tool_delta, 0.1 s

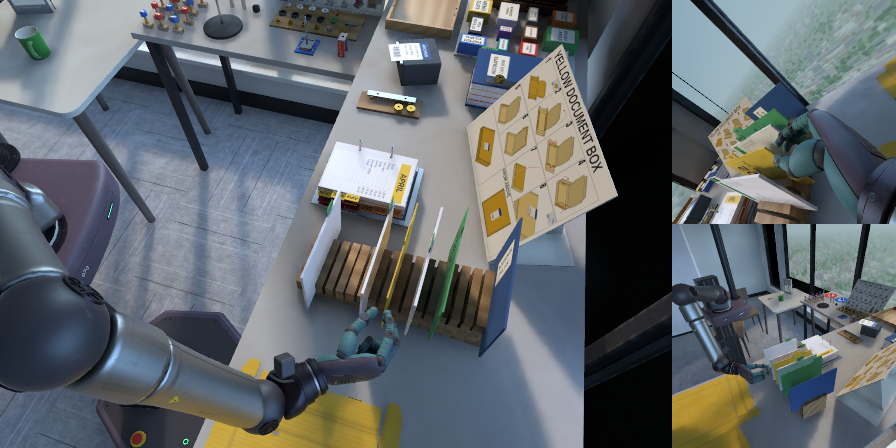R 61 712 267, 40 13 91, 91 0 -40, 8, tips 15 35 124, 24 59 125, 6 59 125, -10 40 66, -21 39 60. Base. Camera 882, -1 84 54, 100 2 0

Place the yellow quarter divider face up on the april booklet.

R500499501500500500499t500501499i500499500m500500500r500500500l500500500 B500500500
